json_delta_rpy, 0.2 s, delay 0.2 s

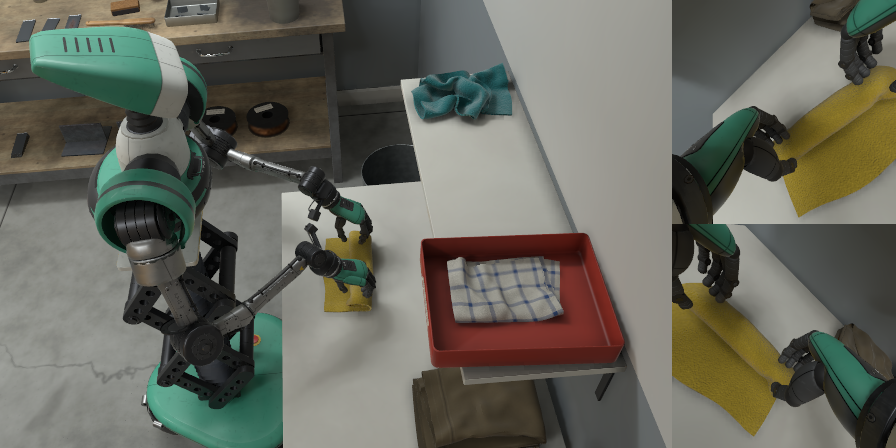R 433 -99 841, -1 3 -100, 99 16 -1, 32, tips 15 24 124, 21 70 125, 4 71 125, -13 71 122, -28 73 109. L 446 70 842, -1 -5 -100, -98 18 0, 31, tips 15 -24 125, 21 -70 126, 4 -70 125, -13 -70 121, -28 -72 109. Base. Camera 393 -1133 2241, 1 67 -74, 100 -7 -6

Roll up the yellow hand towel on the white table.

{}
